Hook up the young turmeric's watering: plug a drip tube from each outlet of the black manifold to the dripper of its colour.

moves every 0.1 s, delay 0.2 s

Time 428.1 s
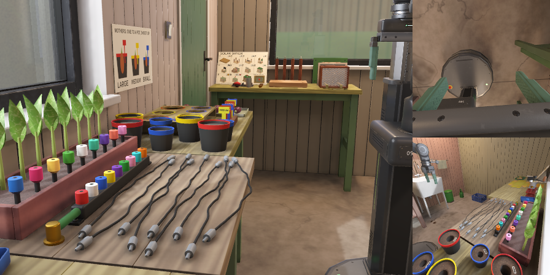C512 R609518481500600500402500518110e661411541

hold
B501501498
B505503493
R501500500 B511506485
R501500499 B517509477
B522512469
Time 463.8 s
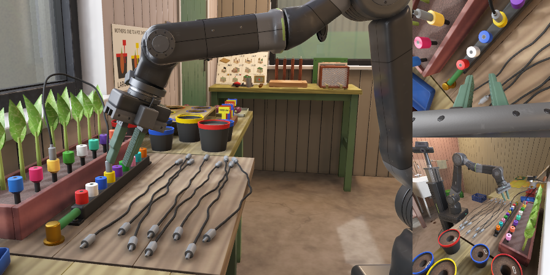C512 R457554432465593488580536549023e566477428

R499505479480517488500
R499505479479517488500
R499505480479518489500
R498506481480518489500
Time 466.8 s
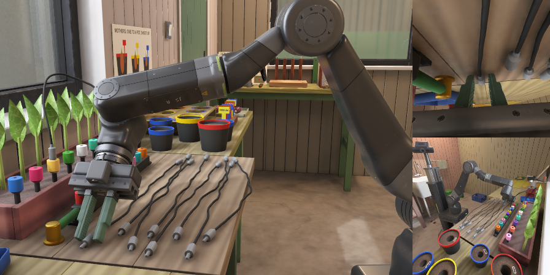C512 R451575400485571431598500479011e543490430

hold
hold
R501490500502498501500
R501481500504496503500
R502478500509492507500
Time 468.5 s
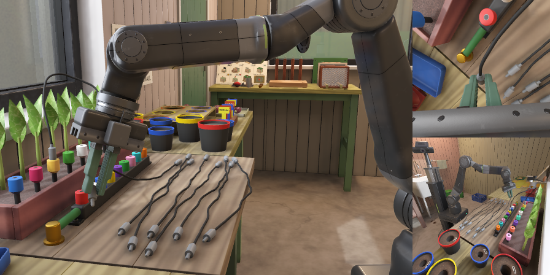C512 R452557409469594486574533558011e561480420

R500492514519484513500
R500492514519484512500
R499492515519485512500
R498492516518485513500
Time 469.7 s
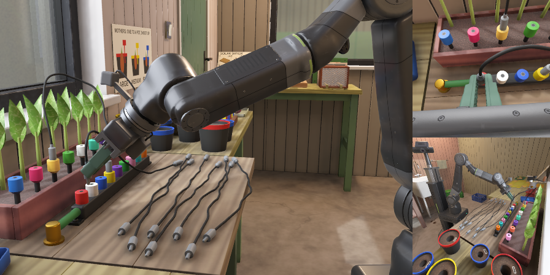C512 R444556427430571513519500598011e568476422

R501499500
hold
hold
hold
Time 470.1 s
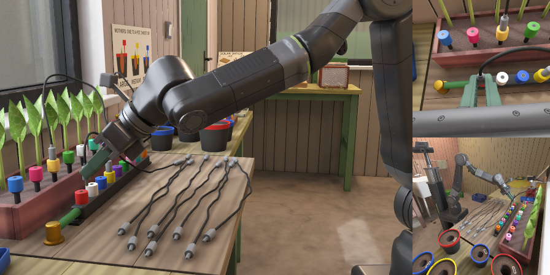C512 R444556427430571513519500598011e568476422

hold
hold
hold
hold
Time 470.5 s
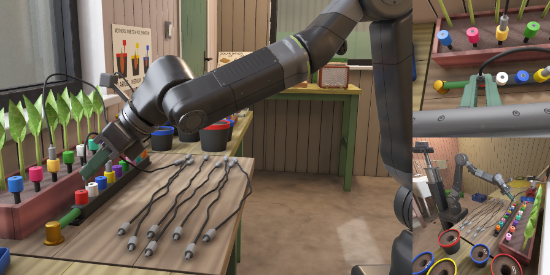C512 R444556427430571513519500598011e568476422

hold
R496501501
R491503502
R492505502
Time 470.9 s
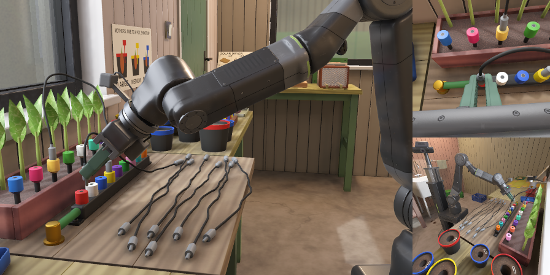C512 R443556428431571513519500598011e567476422

R497505501
R500506500
R501507500
R500509501501500499500
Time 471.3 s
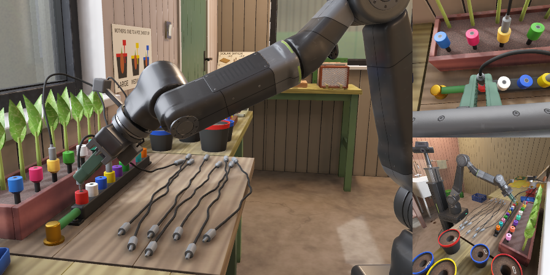C512 R441559428431571513519500598011e564478422

R500513500500500498500
R499515500500500498500
R499519500500500497500
R499518500
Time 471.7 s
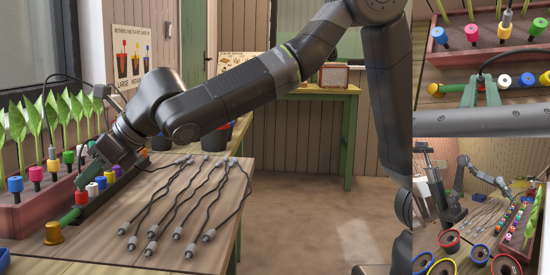C512 R441561428431571514519499598011e563478422

hold
R500507501499500499500
R500499501499500500500
R500497500500500500500
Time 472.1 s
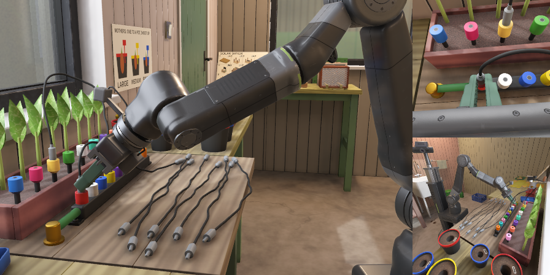C512 R441562428430570513519500598011e563478422

R500497500
hold
hold
R500501500500500500500
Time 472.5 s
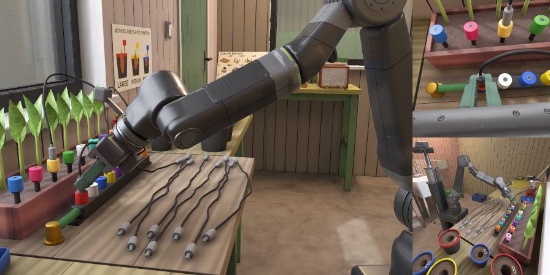C512 R441562428430571514519500598011e563478422

R500504500500500499513
R500505500
hold
hold
R502497500
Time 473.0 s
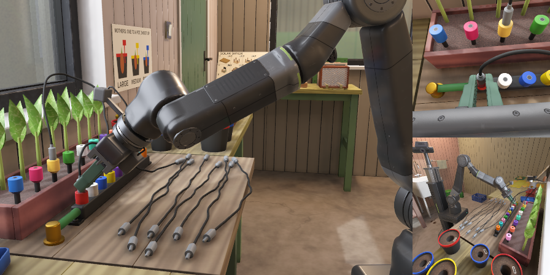C512 R441563428431571514519499598024e562479422

R510486499500500501500
R519474498
R529469505501498498500
R534472515504495493500
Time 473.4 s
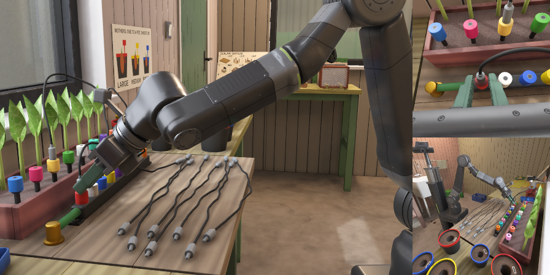C512 R445558427430571514519500598024e568476422

R528484528507490486500
R518496538509486480500
R512503542510484477500
R511504542511483477500
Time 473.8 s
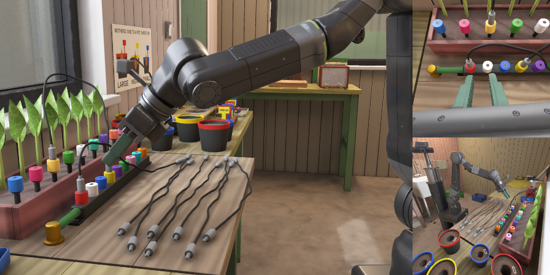C512 R456550438443581512504488599024e576473427

R510504541511483477500
R510505541511484477500
R509505542512484477500
R509504542512484477500
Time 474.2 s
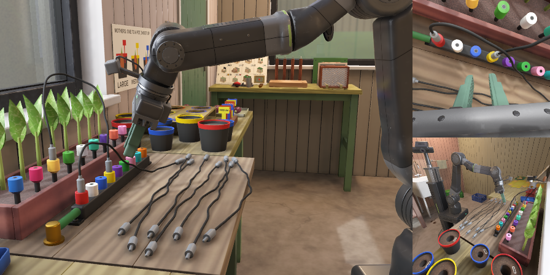C512 R461552456470594515473477593024e567476431

R509503541511485477500
R509503541511484477500
R509504541511484478500
R508504540511484478500
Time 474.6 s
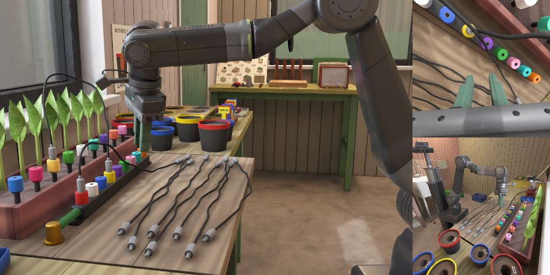C512 R464554472496597525446476581024e553483436

R508504540512484478500
R508505539512484478500
R509510540510485479500
R509515538509487482500
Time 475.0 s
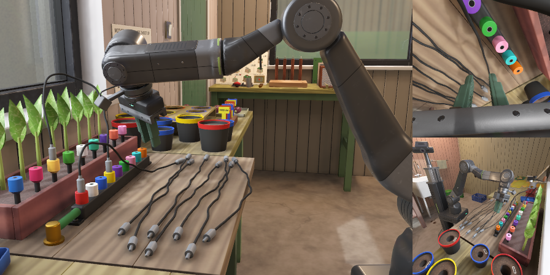C512 R467556490519588543422487561024e542492440

R507520528506492490500
R506521516503497496500
R504514506
hold
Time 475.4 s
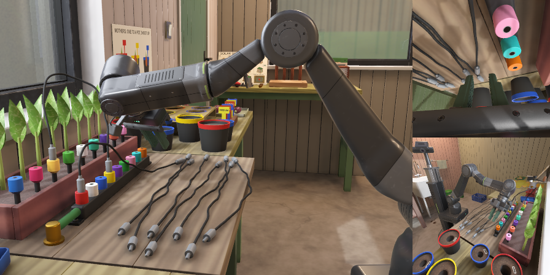C512 R470563505530578555412500548024e537496444

hold
hold
hold
hold
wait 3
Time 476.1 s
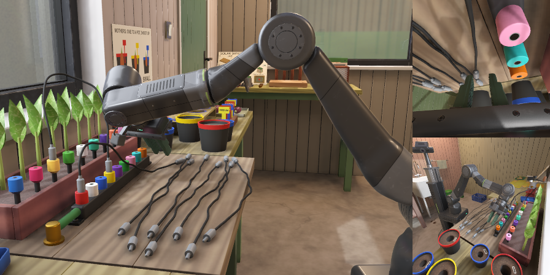C512 R471566505530577556412500547024e537497444

R506503504501501500488
R511508509502503499500
R514510512502504499500
R514511512502504499500
R512512509502503499500
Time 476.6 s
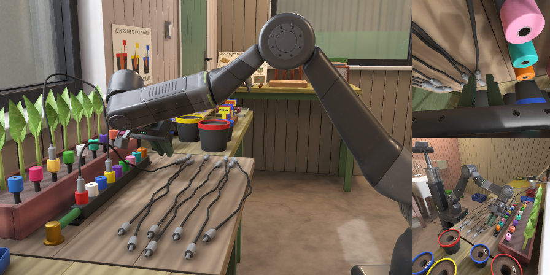C512 R474569509533576556414500551012e537497446

R507512506
R504509503
R502506500500501500524
R501503499
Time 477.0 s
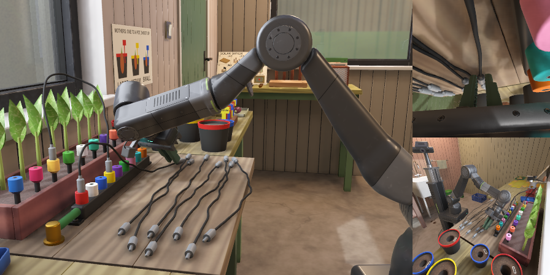C512 R478574512535575557415500553012e537497448

R500501499
hold
hold
hold
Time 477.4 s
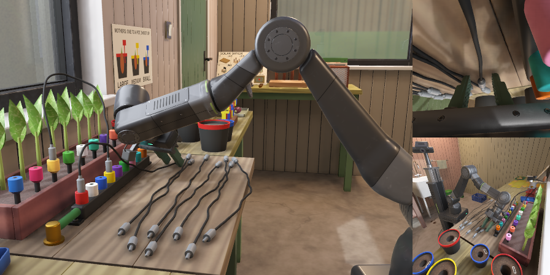C512 R478575512536575556416500554036e536498448

R501499500500500500488
R504499505
R507500510
R508500510
R506499508
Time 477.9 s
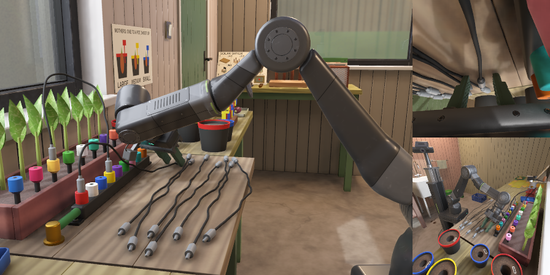C512 R479575514536575556416500554024e537498449

R504499505
hold
hold
R501499499500500500476
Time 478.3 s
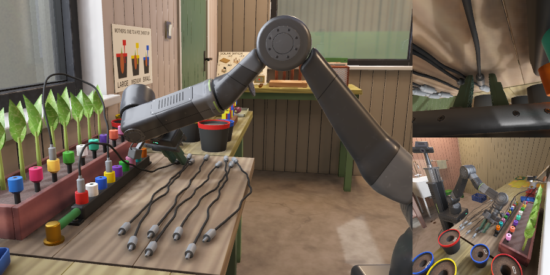C512 R481575517536575556416500554024e537497450

hold
hold
hold
hold
hold
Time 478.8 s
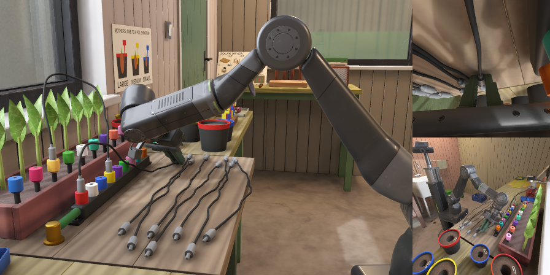C512 R481575516536575556416500554012e537497450

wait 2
R501487499500500501500
R500474497500501502500
R497463487498503506500
R493460475495506511500
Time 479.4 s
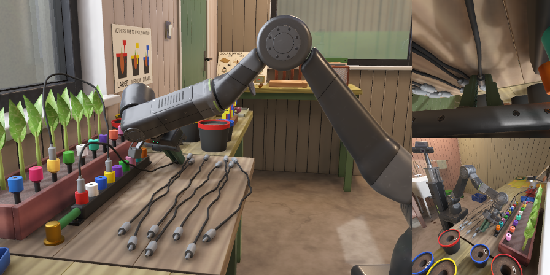C512 R480570516535575556416499554012e539495449

R490465461492510517500
R487474451490514521500
R484479447490515523500
R484480447489515524500
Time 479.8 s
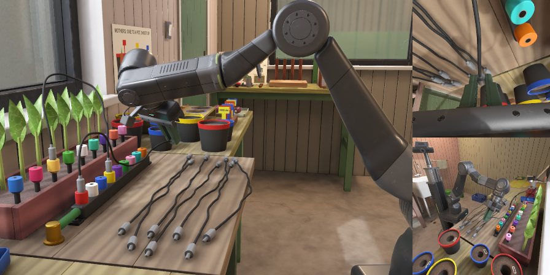C512 R476556501523587543426486566012e547488443

R484480447489514524500
R484480447489514524500
R484481446489515524500
R484480447489515524500
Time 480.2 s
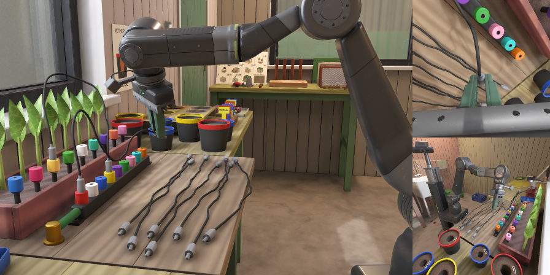C512 R469548480500596528447476581012e558480436

R483480447489514524500
R483480447489514524500
R482481447490514524500
R482481447490514524500
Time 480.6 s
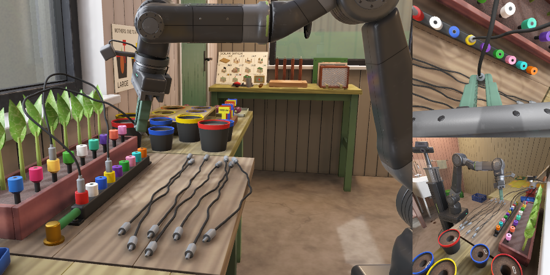C512 R461540457470594516476476594012e571475430

R481481447489514524500
R478483450489514524500
R466497464491513522500
R454513480493510518500
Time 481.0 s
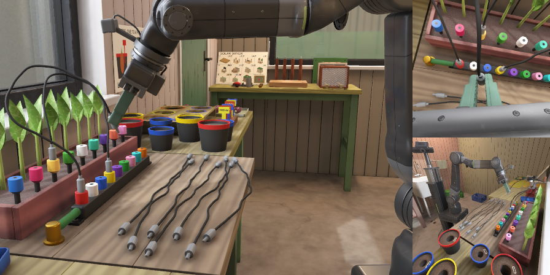C512 R453532433442580512504488599012e578472425

R449525495495506511500
R453527505498503505500
R463523508500501502500
R474517507
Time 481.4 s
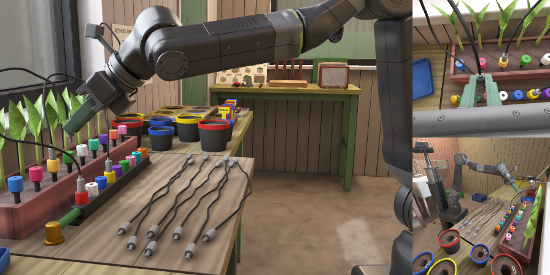C512 R431539426427567514519501598012e563478421

R486508505
hold
hold
R501500501
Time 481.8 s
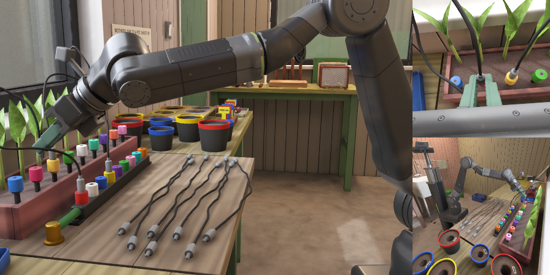C512 R423544428427567514519500598012e555482421

R501500501
hold
hold
R501500501
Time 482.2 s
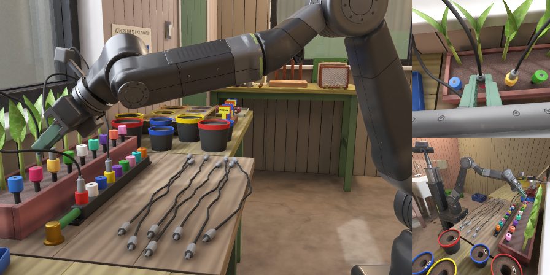C512 R423544428427567514519500598012e555482421

hold
R501499501
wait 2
R495502501
R490504502
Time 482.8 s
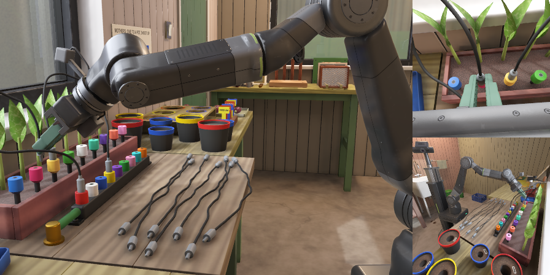C512 R423544429427566514519500598012e555482421

R491506502
R497505501
R500506501
R501506501
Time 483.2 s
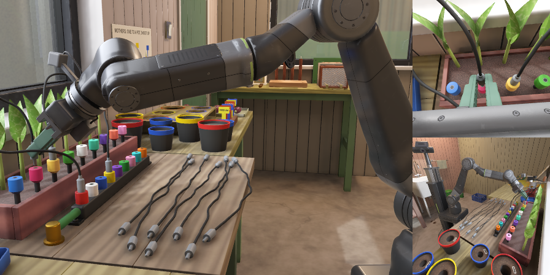C512 R420547429427567514519500598012e552485421

R500509500500500499500
R500512500500500498500
R500515500500500498500
R500518500500500498500
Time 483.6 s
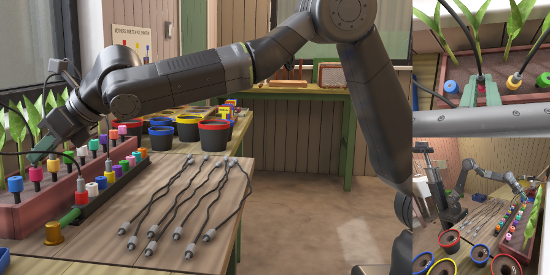C512 R420550429427567514519500598012e551485421

R500516500500500497500
R500515501
R500507501500500498500
R500498501500500500500
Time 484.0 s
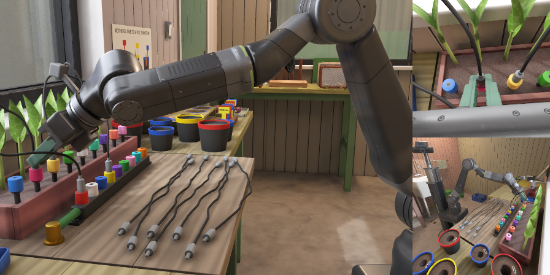C512 R420551429427566515519500598012e550485421

R500496500
hold
hold
R500500500
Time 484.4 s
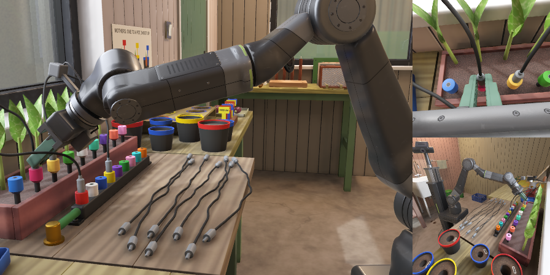C512 R420551429427567515519500598012e551485421

R500504500500500500512
hold
hold
hold
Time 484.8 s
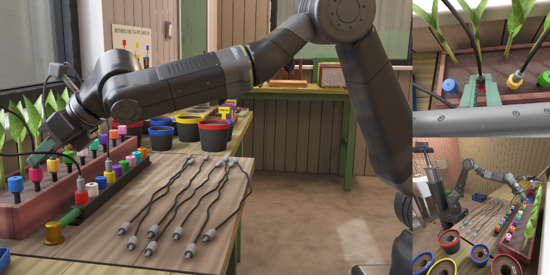C512 R420551429427567515519500598012e551485421

hold
R501499501
R503497500
R510488499500500501500
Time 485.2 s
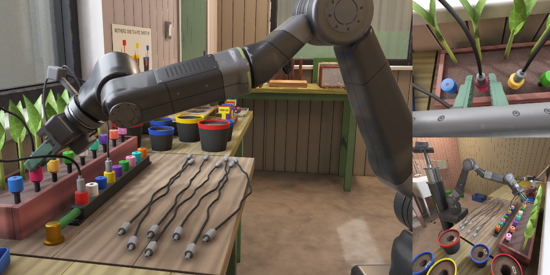C512 R420552429427567515519500598024e550486421

R519476497500500502500
R528468495
R535467493499500500500
R541469493496502497500
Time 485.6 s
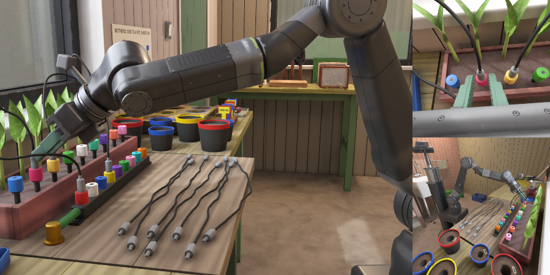C512 R429542427426566514519500598024e559480421

R542473493492505495500
R534486494487509491500
R525499496482513487500
R518508498480514486500
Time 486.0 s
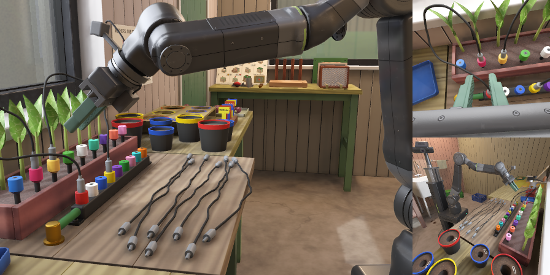C512 R444533425432573512527510596024e573474423

R515511499479514486500
R513512499479514486500
R513513500480514486500
R513514500480514486500
